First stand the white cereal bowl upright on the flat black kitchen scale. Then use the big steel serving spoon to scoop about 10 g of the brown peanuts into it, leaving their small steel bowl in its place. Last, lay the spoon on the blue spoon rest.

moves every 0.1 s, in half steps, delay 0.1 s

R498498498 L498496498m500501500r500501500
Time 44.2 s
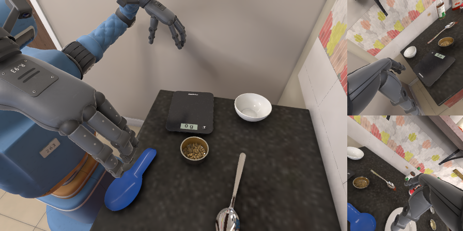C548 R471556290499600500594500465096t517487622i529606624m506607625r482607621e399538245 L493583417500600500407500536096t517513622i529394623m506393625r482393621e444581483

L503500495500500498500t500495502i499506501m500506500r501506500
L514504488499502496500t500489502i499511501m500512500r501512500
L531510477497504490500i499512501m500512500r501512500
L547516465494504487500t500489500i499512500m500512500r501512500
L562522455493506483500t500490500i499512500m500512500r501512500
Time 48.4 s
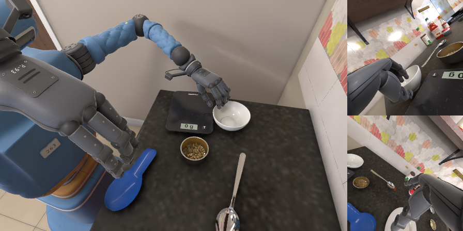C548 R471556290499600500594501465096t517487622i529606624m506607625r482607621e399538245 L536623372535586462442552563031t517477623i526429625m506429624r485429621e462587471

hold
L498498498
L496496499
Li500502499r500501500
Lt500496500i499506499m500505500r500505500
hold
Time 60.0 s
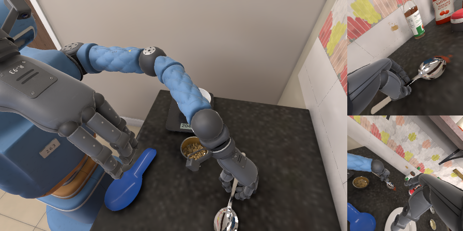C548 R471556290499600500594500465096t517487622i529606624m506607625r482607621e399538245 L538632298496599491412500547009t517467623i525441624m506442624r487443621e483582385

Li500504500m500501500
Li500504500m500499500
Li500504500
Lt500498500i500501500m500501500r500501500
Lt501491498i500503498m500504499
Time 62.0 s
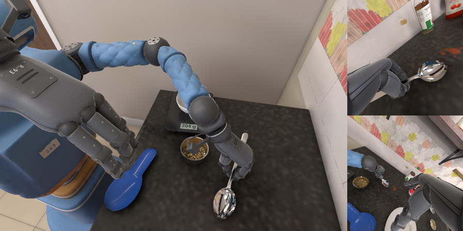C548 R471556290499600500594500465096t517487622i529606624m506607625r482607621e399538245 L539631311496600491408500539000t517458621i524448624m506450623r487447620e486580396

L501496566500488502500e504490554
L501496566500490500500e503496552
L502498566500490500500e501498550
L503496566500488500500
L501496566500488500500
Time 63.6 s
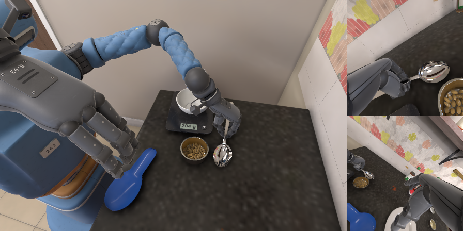C548 R471556290499600500594500465096t517487622i529606624m506607625r482607621e399538245 L541632346498599490402500519000t517458621i524448624m506450623r487447620e485578428

Lt500501500i500499500m500499500
Lt500501500r500499500
Lt500502500i500498500m500498500r500497500
Lt500502500i500498500m500497500r500497500
Lt500505500i500495500m500494500r499494500
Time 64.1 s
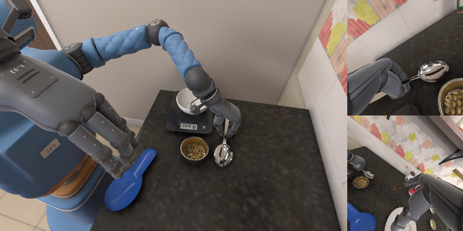C548 R471556290499600500594500465096t517487622i529606624m506607625r482607621e399538245 L541632346498599490402500519000t517460622i524447624m506449623r487446620e485578428

Lt500511502i501490501m500488501r499490500
Lt500511502i501490501m500489501
Lt500508501m500492501r500494501
Li500497500
Lt501500500
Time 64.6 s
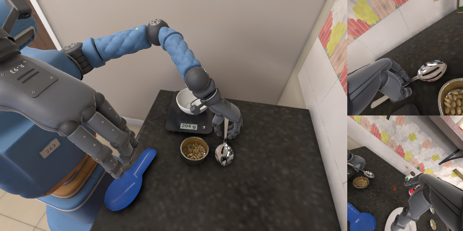C548 R471556290499600500594500465096t517487622i529606624m506607625r482607621e399538245 L541632346498599490402500519020t516472623i525436625m506436624r486435620e485578428

Li500499500
hold
hold
hold
Lt499500500
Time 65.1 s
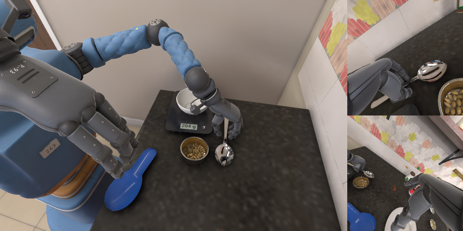C548 R471556290499600500594500465096t517487622i529606624m506607625r482607621e399538245 L541632346498599490402500519021t517472623i525434625m506434624r486434621e485578428

L498486500
L498472500e499484492
L498464500
L496462501
L498476500
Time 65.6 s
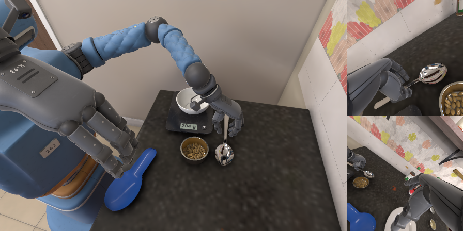C548 R471556290499600500594500465096t517487622i529606624m506607625r482607621e399538245 L541628346498599490402500519021t516472623i525434625m506434624r486434621e485575428

L498488500
hold
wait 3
L498498500
L498498498
hold
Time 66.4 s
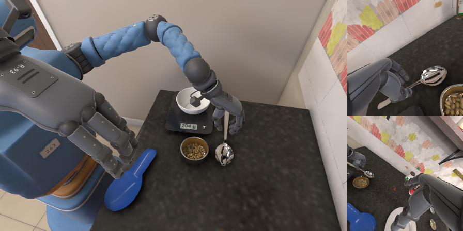C548 R471556290499600500594500465096t517487622i529606624m506607625r482607621e399538245 L541625346498599490402500519021t516472623i525434625m506434624r486434621e485574428

hold
hold
L500488498501500504500t500497500i500503500m500503500r500504500
L502478498501500510500t501493499i500504499m500502500
L503470493501500520500t500499500i500502500r500502500
L505468491503500532500t501495499i500503499m500502499r500501500
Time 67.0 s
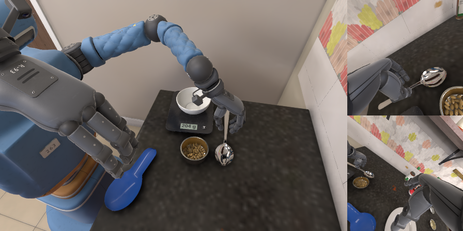C548 R471556290499600500594500465096t517487622i529606624m506607625r482607621e399538245 L541623346494599490402496519016t517469623i525436624m506436624r486436621e485573427

L505482489503500538500t501487496i499508498m500504499
L505498489503502536500t500499500i500501500m500501500
L501512494501502522500t500495499i500503500m500502500
L498518498499500508500t499508503i500495502m500498501
L498510500i500497501
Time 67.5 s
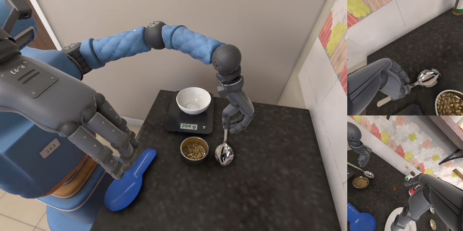C548 R472556290499600500594500465096t517487622i529606624m506607625r482607621e399538245 L542620343465593493408467519006t517463622i525441624m506439624r486437621e486574413

hold
Li500499500
hold
L498500502
L499508504500504502500
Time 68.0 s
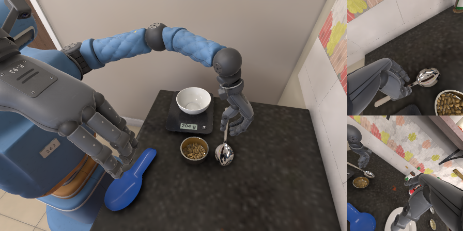C548 R471556290499600500594500465096t517487622i529606624m506607625r482607621e399538245 L542622343464593492408466519014t516469624i525438625m506437625r486437621e487575413

L499516506501508504500
L499522506501510506500
L499526506503512506500
L497530507503512506500
L497526507501510508500
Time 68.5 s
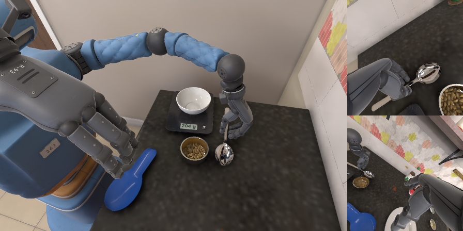C548 R471556290499600500594500465096t517487622i529606624m506607625r482607621e399538245 L542629344460591497412462527015t516469624i525438625m506437625r486437621e487579412

L493516507504508514500
L489508506505506520500
L486502504505504520500
L486500502504502516500
L488500502503500510500
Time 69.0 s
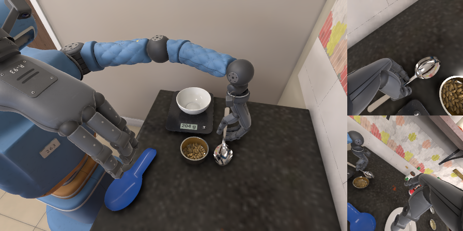C548 R471556290499600500594500465096t517487622i529606624m506607625r482607621e399538245 L540632346446584503420448530014t516469624i525438625m506438624r486437621e487582405

hold
hold
hold
L492502503
L490502503
hold
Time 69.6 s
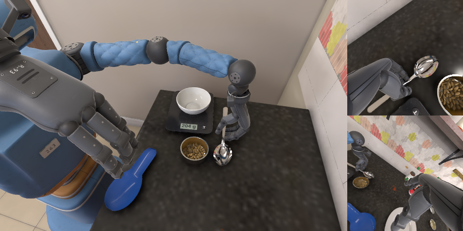C548 R471556290499600500594500465096t517487622i529606624m506607625r482607621e399538245 L539632346444583503421446530014t516469624i525438625m506438624r486437621e487582403

hold
L494500503
hold
Lt500496500i500503500m500502501r500504500
Lt500494500i500505500m500504501r501506500
Lt500494500i500505500m500505500r501506500
Lt500494500i499506500m500506500r501506499
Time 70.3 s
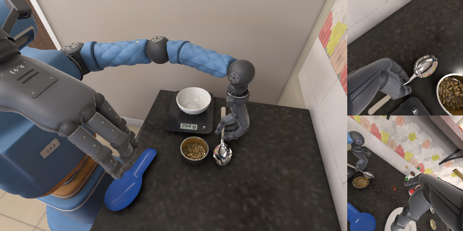C548 R471556290499600500594501465096t517487622i529606624m506607625r482607621e399538245 L539632346444583504422446530009t516466624i525440625m506440625r486440621e487582404

Lt500494500i499506500m500506500r501506499
Lt500499500i499506500m500506500r500501500
Lt502483494i499508497m500503498r500502499
Lt505468484i499515492m500506495r500504498
Lt507459476i498519488m500509493r500506497
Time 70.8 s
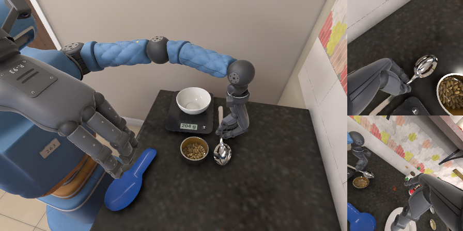C548 R471556290499600500594500465096t517487622i529606624m506607625r482607621e399538245 L538632346444583504422445530000t516462624i524447625m506447625r487445621e487583404

Lt506467479i499518489
Lt507470482i498521490m500510495r500502499
Lt506477487i499518492m500509496r500500501
Lt505483492i499514494m500507497r500498501
Lt504490496i499510496m500505498r500498501
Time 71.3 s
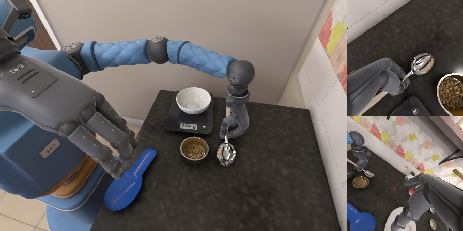C548 R471556290499600500594500465096t517487622i529606624m506607625r482607621e399538245 L538632346444583504422445529000t515451620i524447624m506446624r487451619e487583404

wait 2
Li499510496
hold
L496494501
L496482501
L496470501e497482482
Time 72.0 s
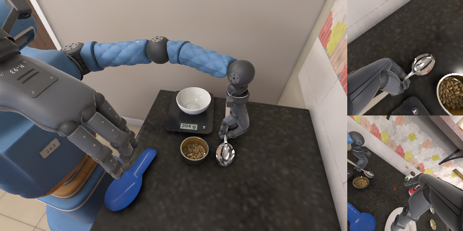C548 R471556290499600500594500465096t517487622i529606624m506607625r482607621e399538245 L538632346444583504422445529000t516453621i524446624m506447624r487449620e487582404

L496464503
L496464503t504486494i499511495m500505498
L496478501t504482491i499513494m500506497r500501500
Lt505479489i499516493m500507497
Lt506475487i499517492m500508496r500502499
